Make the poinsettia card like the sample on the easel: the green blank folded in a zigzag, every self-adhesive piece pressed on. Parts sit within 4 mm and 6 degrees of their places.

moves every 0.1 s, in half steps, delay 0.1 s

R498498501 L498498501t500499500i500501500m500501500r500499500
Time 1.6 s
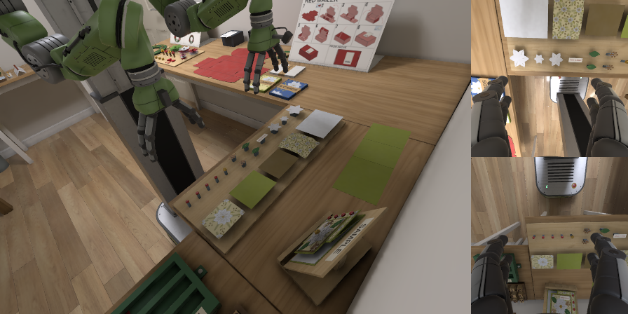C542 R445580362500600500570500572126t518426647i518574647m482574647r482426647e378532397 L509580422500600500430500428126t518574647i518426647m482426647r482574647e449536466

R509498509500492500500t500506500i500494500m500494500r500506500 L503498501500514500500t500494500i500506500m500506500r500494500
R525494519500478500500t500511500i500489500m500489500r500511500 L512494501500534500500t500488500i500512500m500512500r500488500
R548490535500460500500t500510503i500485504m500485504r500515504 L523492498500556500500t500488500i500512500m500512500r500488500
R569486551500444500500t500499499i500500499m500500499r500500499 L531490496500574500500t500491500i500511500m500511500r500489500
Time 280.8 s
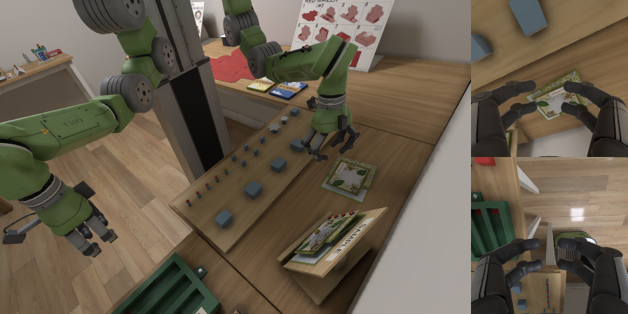C542 R406601311503600503429500571022t518481631i518519630m482519631r482481630e419556383 L541615368503600492595500532037t518527631i518473631m482473631r482526631e509573441

L436494595504504503500
L434494596504504503500
L434494596505504502500
L436496595505504502500
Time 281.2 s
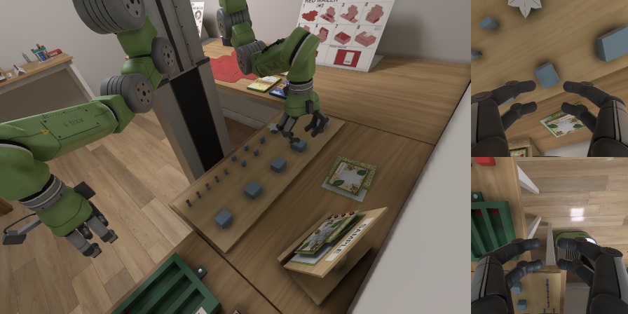C542 R406601311502600503429500571022t518481631i518519630m482519631r482481630e419556383 L527614388503600494596499530037t518526631i518473631m482473631r482526631e500575461

L438496590504506503500
L451496572504504503500
L467498550504502503500
L482500527
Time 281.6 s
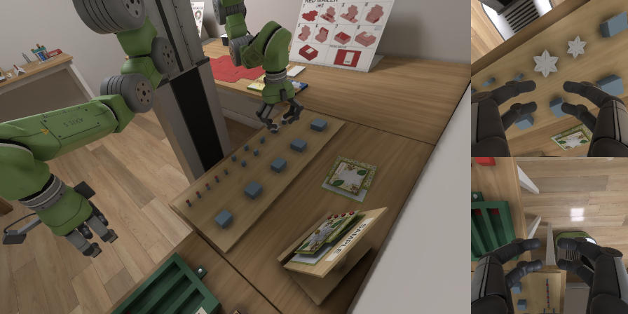C542 R406601311503600503429500571022t518481631i518519630m482519631r482481630e419557383 L515612406502600495596499527037t518526631i518473631m482473631r482526631e493574479

hold
hold
hold
hold
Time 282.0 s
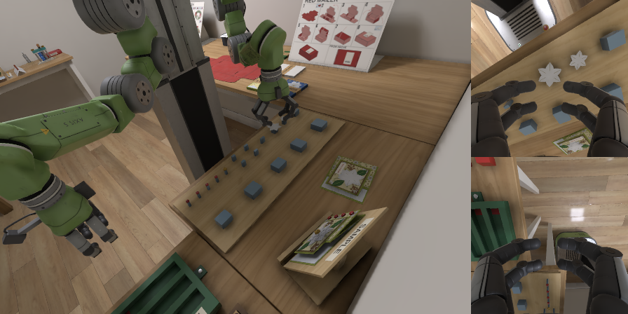C542 R406601311502600503429500571022t518481631i518519630m482519631r482481630e419557383 L512612409501600496597500526037t518526631i518473631m482473631r482526631e492573482

hold
hold
L499502503
hold
hold
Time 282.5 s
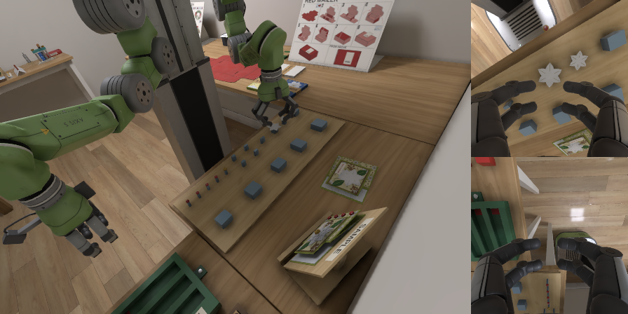C542 R406601311502600502429500571022t518481631i518519630m482519631r482481630e419557383 L512613409501600497597500526037t518526631i518473631m482473631r482526631e492573482

hold
L501518502
L501538502
L503542501
L503536501
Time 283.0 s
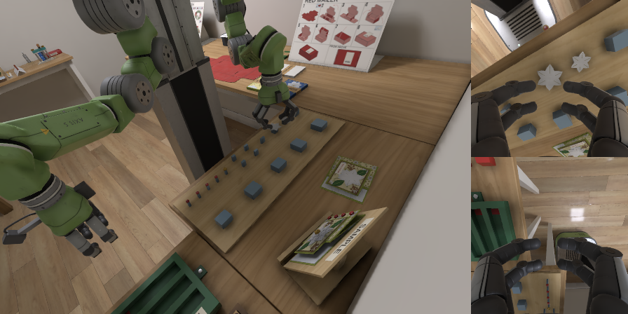C542 R406601311502600502429500571022t518481631i518519630m482519631r482481630e419557383 L512617409501600497597500526037t518526631i518473631m482473631r482526631e492575483

L500522500
hold
L499500503
hold
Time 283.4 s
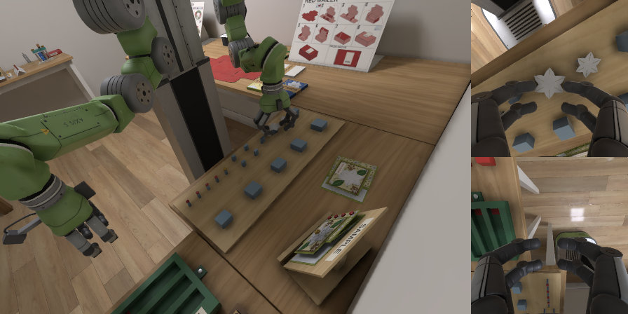C542 R406601311502600503429500571022t518481631i518519630m482519631r482481630e419557383 L513622409501600497597500526037t518526631i518473631m482473631r482526631e492578483

Lt500495500i500505500m500505500r500495500
hold
Li500505500m500505500r500495500
Lt500498500i500505500m500505500r500495500
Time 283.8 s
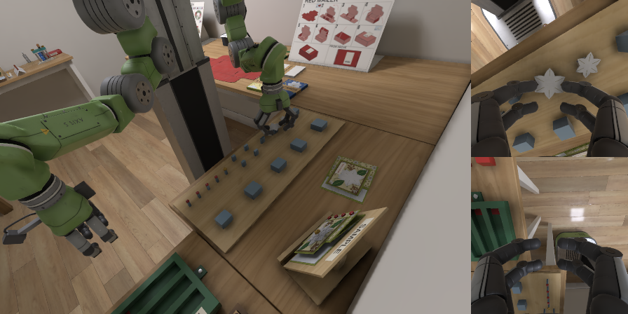C542 R406601311502600503429500571022t518481631i518519630m482519631r482481630e419557383 L513622409501600497597500526031t519523631i518476631m482476631r482523631e492578483

Lt500502499i500501499m500501499r500499499
Lt500501499i500503499m500502499r500498499
Lt500499499i500504499m500502499r500498499
Li500504499
Lm500502500r500498500
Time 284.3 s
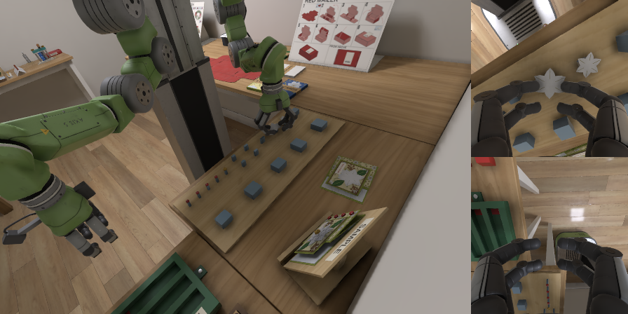C542 R406601311503600503429500571022t518481631i518519630m482519631r482481630e419557383 L512622409501600497596500526027t518522630i518479630m482481630r482519630e492578483

Li500504499m500502500r500498500
Lt500499500
Lm500502500
L501500502t500498500i500504499r500499500
Lr500499500
Lm500501500
Lt500498499i500505499r500499500
L501500502m500501500r500499500
hold
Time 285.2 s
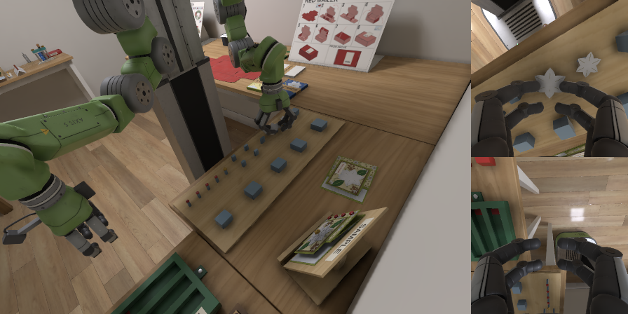C542 R406601311502600502429500571022t518481631i518519630m482519631r482481630e419557383 L512622409501600497596500526025t518521630i518479630m482484630r482516629e492578483

hold
L501498502
L501496502
L501494502
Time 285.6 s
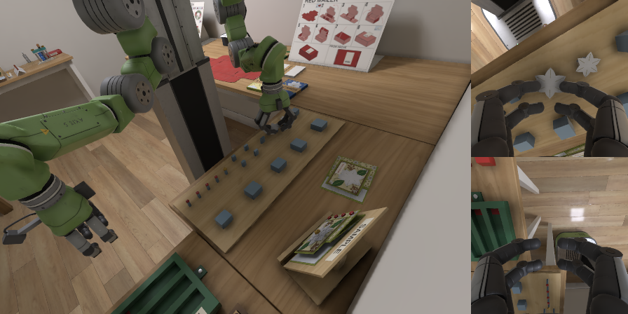C542 R406601311502600503429500571022t518481631i518519630m482519631r482481630e419557383 L513622409501600497596500526024t518521630i518480631m482485630r482515629e492577483

L501494502
L504484498500498500500
L509472491500496500500
L526476467500490500500
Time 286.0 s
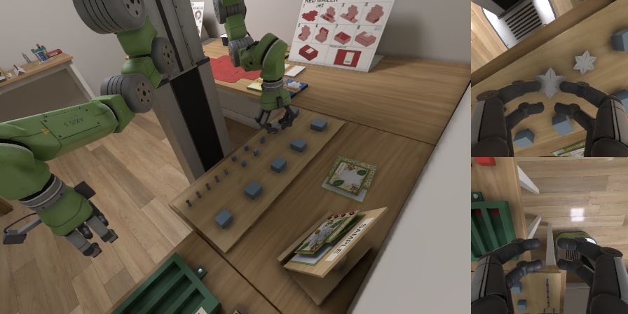C542 R406601311502600502429500571022t518481631i518519630m482519631r482481630e419557383 L513619408501600497596500527024t518521630i518481631m482485630r482515629e492577482

L545490439500480500500
L559496421500476500500
L563500417498474501500
L565500416497472499500
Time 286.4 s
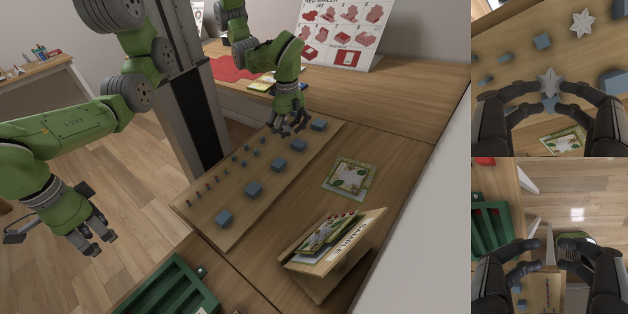C542 R406601311502600502429500571022t518481631i518519630m482519631r482481630e419557383 L523617395501600498591500541024t518521630i518481631m482485630r482515629e496574469

L565500416499474498500
L566498417499474498500
L563498417497472499500
Re500498500 L563500417496472497500e545484417
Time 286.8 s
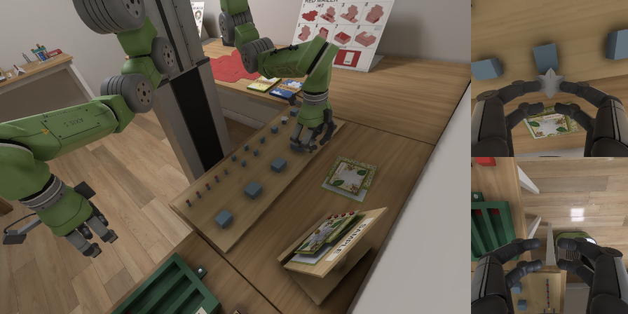C542 R406601311502600502429500571022t518481631i518519630m482519631r482481630e419557383 L537617376501600498581500558024t518521630i518481631m482485630r482515629e505571449

L565500416496474497500
L564500418497474499500
L562498419497474499500
L552498434496478497500
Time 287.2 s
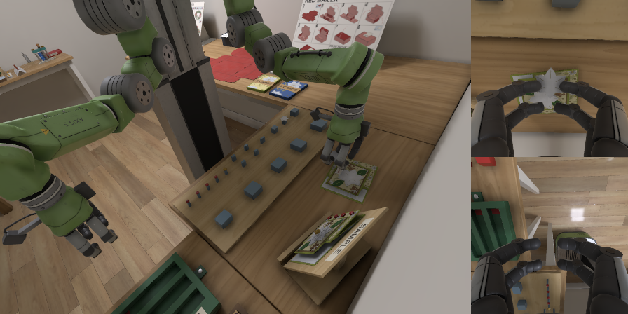C542 R406601311502600502429500570022t518481631i518519630m482519631r482481630e419556384 L551618358501600499568500573024t518521630i518481631m482485630r482515629e515565430

L538498452496484497500
L520500474
L507498492
L501498502499498498500
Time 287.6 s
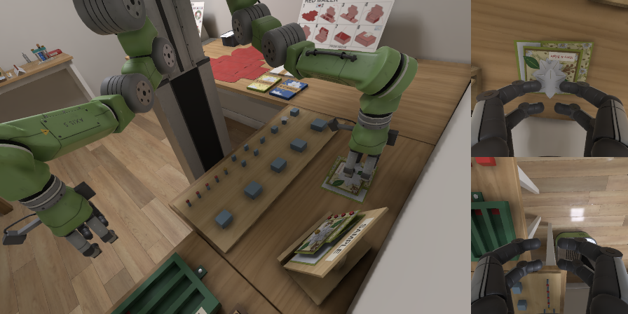C542 R406602311502600503429500571022t518481631i518519630m482519631r482481630e419556384 L558618349502600498561500579024t518521630i518481631m482485630r482515629e522557419

hold
hold
L498514501498502501500
L498528501
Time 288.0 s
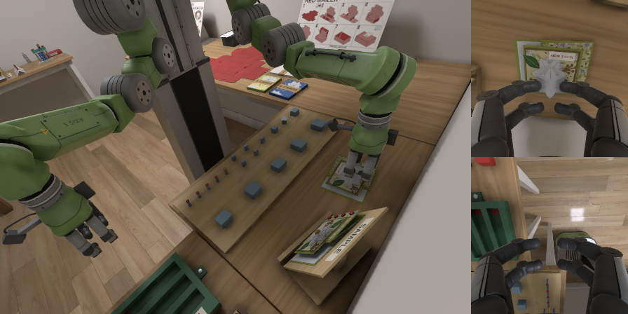C542 R406601311502600503429500571022t518481631i518519630m482519631r482481630e419556384 L558618349503600498561500579024t518521630i518481631m482485630r482515629e522557419

L499532503
L499528503499502498500
L497524504
L497518504t500497499
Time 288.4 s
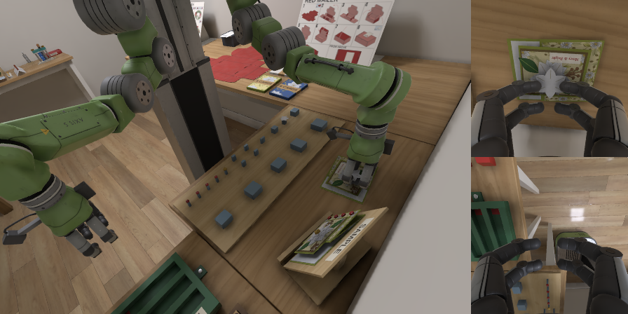C542 R406601311502600503429500571022t518481631i518519630m482519631r482481630e419556384 L558625348503600498562500579024t518521630i518481631m482485630r482515629e522559419

L499510503t500499499i500501499m500497500r500502500
Lt500502500i500497500m500493501r500507501
Lt500505500i500494500m500490501r500510501
Li500493500r500509501
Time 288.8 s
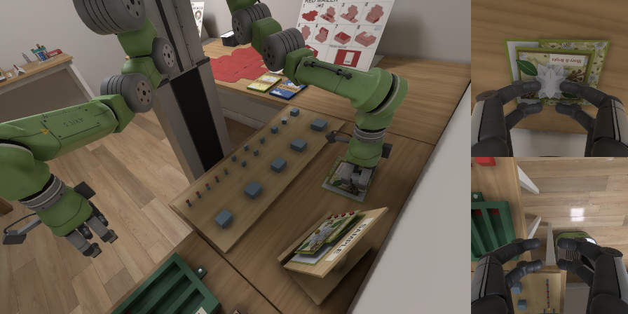C542 R406602311502600503429500571022t518481631i518519630m482519631r482481630e419556384 L557627348503600498562500579025t518522630i518480630m482481630r482519630e522560419

Li500493500
Li500497500
Lm500499500
L499500503
hold
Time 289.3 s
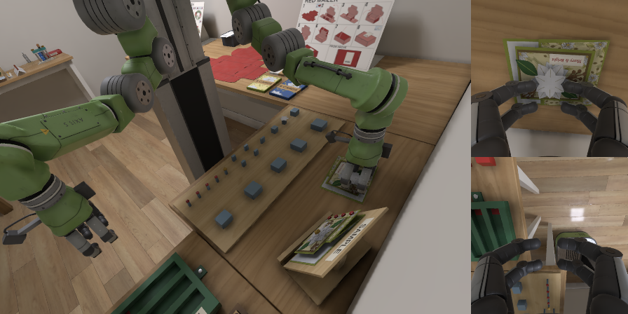C542 R406601311502600503429500571022t518481631i518519630m482519631r482481630e419556384 L558627348503600498562500579036t518526630i518473630m482475631r482526631e522560420

hold
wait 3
L501496502
hold
hold
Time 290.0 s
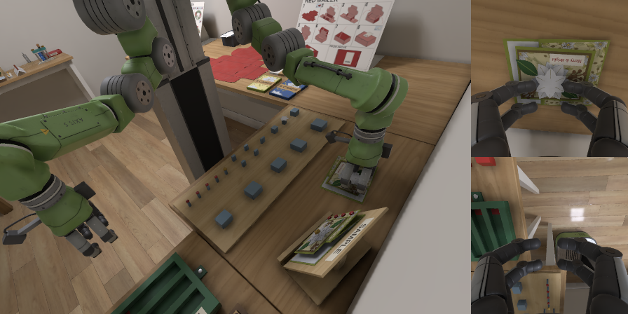C542 R406601311502600503429500571022t518481631i518519630m482519631r482481630e419556384 L558627348503600498562500579036t519526630i518473630m482474631r482526631e522560419

L499498503
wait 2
L499492503
L499486503
L500490504496500497500
L500496504494500492500
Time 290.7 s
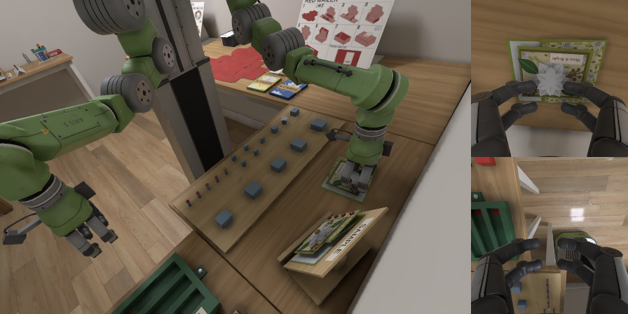C542 R406602311502600503429500571022t518481631i518519630m482519631r482481630e419556384 L558625348503600497562500579036t518526630i518473630m482474631r482526631e522559419

L500496504
hold
hold
Lt500497500i500502500m500503500r500497500
Lt500491500i500508500m500508500r500492500
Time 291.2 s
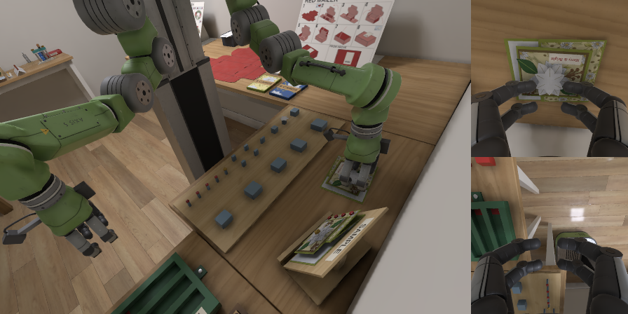C542 R406601311502600503429500571022t518481631i518519630m482519631r482481630e419556384 L558625349507600495562500579036t519526630i518473630m482474631r482526631e520562422

Lt500488500i500512500m500512500r500488500
Lt500490500i500512500r500489500
Lt500502499i500502499m500502499r500498499
Lt500505500i500501500m500502500r500499500
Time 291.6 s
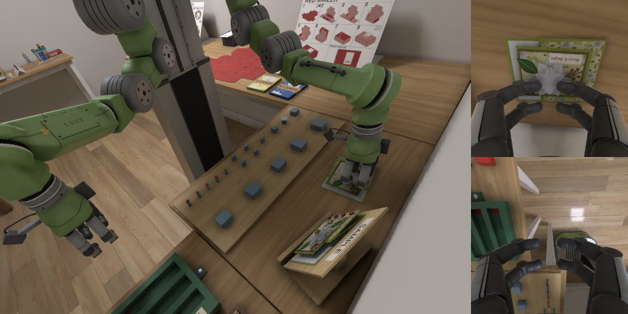C542 R406602311502600503429500571022t518481631i518519630m482519631r482481630e419556384 L558625349507600495562500579016t519515631i518483631m482484631r482516631e520562422

Lt500501500i500502500m500502500r500498500
Lt500497501
Lt500494500
Lt500498499i500502499m500503499r500497499
